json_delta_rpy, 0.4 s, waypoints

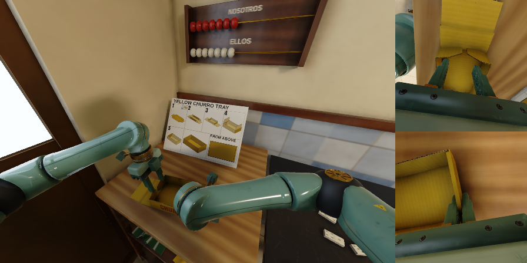R 484 12 777, 45 -9 -89, -19 -98 0, 6. L 534 192 832, -4 -20 -98, 96 -28 1, 46. Base. Camera 226 9 1243, 86 8 -51, 10 -100 0

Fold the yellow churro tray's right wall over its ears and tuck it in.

{"right": {"position": {"x": 0.0, "y": 0.0, "z": -4.0}, "rotation": {"roll": -0.1, "pitch": 0.6, "yaw": -0.2}, "grip": 0.05}, "left": {"position": {"x": 2.1, "y": 30.3, "z": 0.0}, "rotation": {"roll": 1.3, "pitch": -1.6, "yaw": -17.6}}, "base": {"forward": 0.2, "left": 0.0, "turn_left": 0.0}}
